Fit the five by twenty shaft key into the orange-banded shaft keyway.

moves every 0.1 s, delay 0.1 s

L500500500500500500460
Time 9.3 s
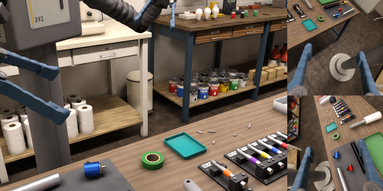C524 R462553378568560542534525409124e339516378 L511548521470566431405486528124e497561618

L503505494501498500460
L507513485502496500460
L512524472503492500460
L518533461504489499460
L521539454505486499460e507519470
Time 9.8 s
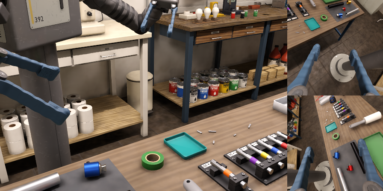C524 R462553378568560542534525409124e339516378 L513553514474568431404485522080e498562616

L523542451505485498460e507521466
L523543451505484498468e505522464
L523544451506483498500e505520463
L524545452506482498500e504519461
L524545452507480498500e504516461
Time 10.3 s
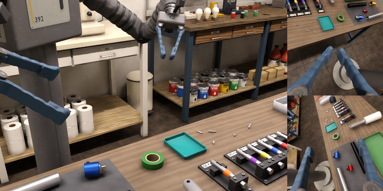C524 R462553378568560542534525409124e339516378 L523572493490574433401485498014e501570601

L523545453507479498500e508508466
L523545455508478498500e514498469
L523544458508478498500e518491471
L522542462508477498500e520487470
L520539467508477498500e520485469
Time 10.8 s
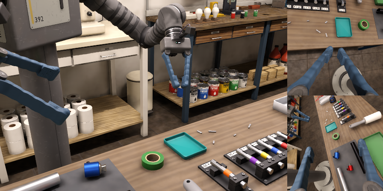C524 R462553378568560542534525409124e339516378 L534592473511582443406489466014e506573586

L518536472508477498500e525475470
L516532478508479498500e529465472
L514527484507481498500e529459474
L511521490506484498500e523464477
L508514494504487499500e516473481
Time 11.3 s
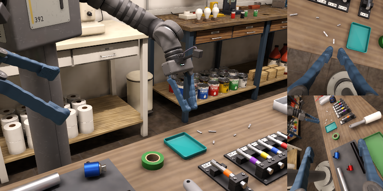C524 R462554378568560542534525409124e339516378 L541607462529587460422497438014e517561573

L505508497503492499500e509483488
Le505491494
hold
L500501500
hold
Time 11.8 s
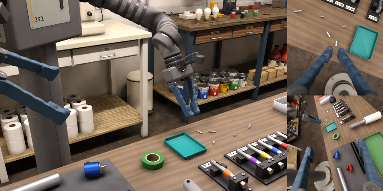C524 R462553378568560542534525409124e339516378 L542610461533588466428500431014e521553567

hold
L503502496502500502500e503495492
L508506490505500505500e506487479
L513510484509500509500e508479465
L515514481512499512500e507476454
L514515483512499512500e503479452
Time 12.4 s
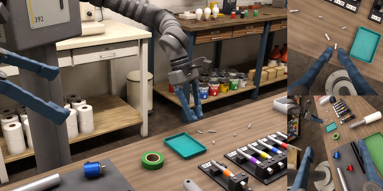C524 R462554378568560542534525409124e339516378 L545612458527592472428500431014e523550561

L511514487511499511500
L507512492509500509500
L504509495507500506500
L502506497504500504500
hold
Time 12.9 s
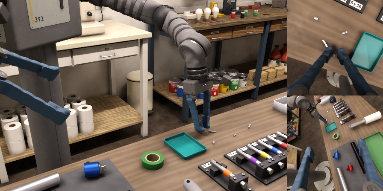C524 R462553378568560542534525409124e339516378 L549618453513598487428500430014e523544543

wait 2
L500500500500500500496
L500504500500499500500
L500508500500498499500
L500510500
L501509500
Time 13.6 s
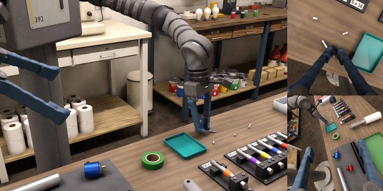C524 R462553378568560542534525409124e339516378 L549619453512598487429500430009e522544541

L500507501
L500506501
hold
hold
L500505500501500501495
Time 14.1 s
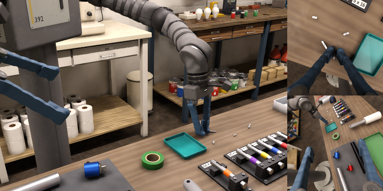C524 R462553378568560542534525409124e339516378 L549622453513598487429500429009e522545541

hold
hold
hold
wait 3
L500500501499500499500
L500495500
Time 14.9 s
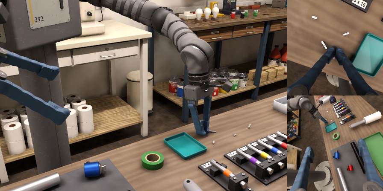C524 R462553378568560542534525409124e339516378 L549622453512599488429500429003e521545540

L499484497498501498500
L499473491497503497500
L498464480494504494500
L497461468491506491500
L496465455488507490500
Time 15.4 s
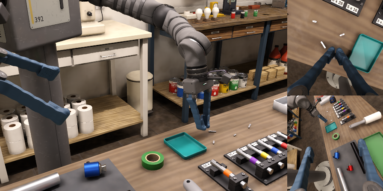C524 R462553378568560542534525409124e339516378 L549614450516597484428500431003e523542542

L495473447487508490500
L495484442488508490500e492499475
L494494441489509491500e489501470
L495503445490509493500
L495509452492508495500
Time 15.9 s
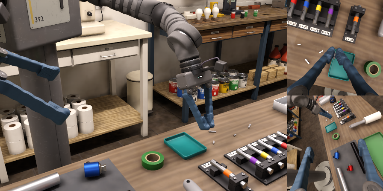C524 R462553378568560542534525409124e339516378 L547604427527590465420500440003e521540533

L496512464495507497500
L497511474497506498500
L499508486
hold
hold
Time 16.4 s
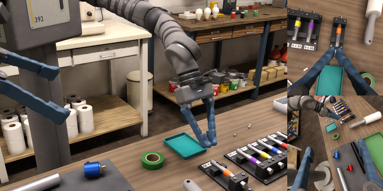C524 R462553378568560542534525409124e339516378 L546608412526586456414500449003e515543523

hold
L505501491
L510501482
L513502474500499500500
L514503472
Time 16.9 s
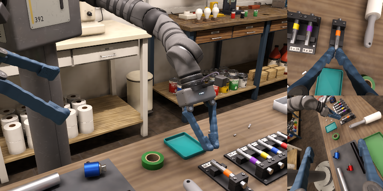C524 R462553378568560542534525409124e339516378 L547608409526586456414500449003e513543519

L512505476499498499500
L510507482
L506507490
L503507496
L500505499
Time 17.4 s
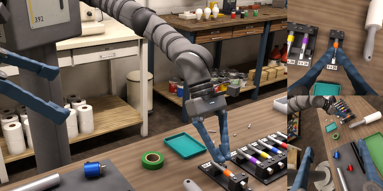C524 R462553378568560542534525409124e339516378 L552610400527585456415500447003e502541505

L500504500
L499502501
L499502502
hold
L499501502
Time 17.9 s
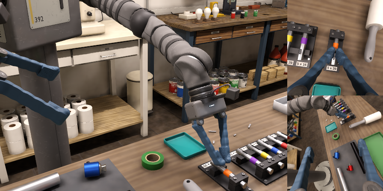C524 R462553378568560542534525409124e339516378 L552612400528585456415500447003e502542505

hold
hold
hold
L500500500501500500508
L500501500
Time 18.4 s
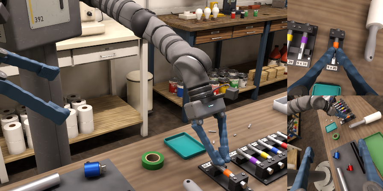C524 R462554378568560542534525409124e339516378 L552612400528585455415500447003e503542505

hold
hold
L500500500
L500499500
L501496500
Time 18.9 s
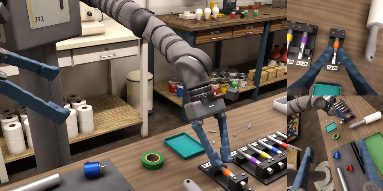C524 R462553378568560542534525409124e339516378 L552612400528586456415501447014e502542505

L504493501
L507494503
L510497504
L508501504
L505503502
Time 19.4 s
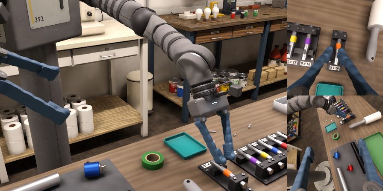C524 R462553378568560542534525409124e339516378 L554611401528586456415500447014e503541505

L502505500
L501505500
hold
L500503500
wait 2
L499496501500500500526
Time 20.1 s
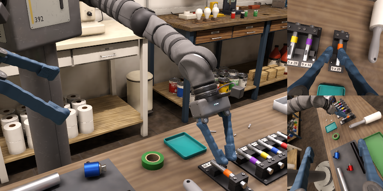C524 R462553378568560542534525409124e339516378 L555612401528585456415500447014e502541504

L498489502
L493477507
L487469514501500501500
L480468521
L476473526
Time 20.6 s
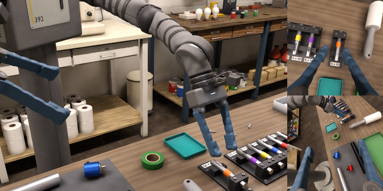C524 R462553378568560542534525409124e339516378 L552604404528586456415500447040e508540511

L475480526501500501500
L479486523
L486493514
L493497507
hold
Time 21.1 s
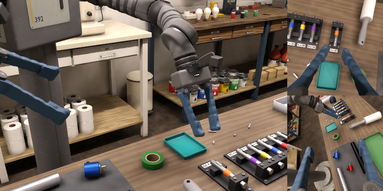C524 R462553378568560542534525409124e339516378 L543596413527586457415500447040e518537524

hold
hold
hold
hold
hold
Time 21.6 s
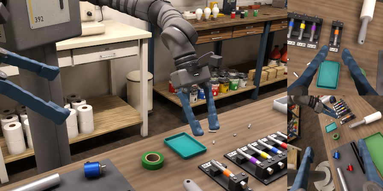C524 R462553378568560542534525409124e339516378 L543596414527586457415500447040e518537525

hold
hold
hold
hold
hold
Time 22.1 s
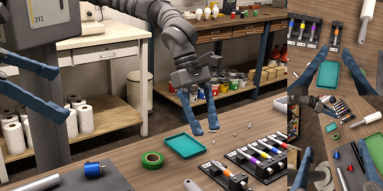C524 R462553378568560542534525409124e339516378 L543596414527586457415500447040e518536525

done
